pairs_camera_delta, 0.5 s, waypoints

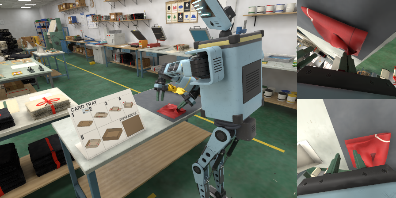R 91 3 1435, -10 99 11, 77 1 64, 40. L 235 65 1382, -73 67 13, 47 64 -62, 2. Base. Camera 1474, -5 -92 -40

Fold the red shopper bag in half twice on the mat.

R: position x=+0 y=+0 z=+0 | L: position x=+7 y=+12 z=+8 rotation rx=-5.7 ry=+5.1 rz=+1.0 grip=+2 | base forward=+0 left=+0 turn_left=+0.0
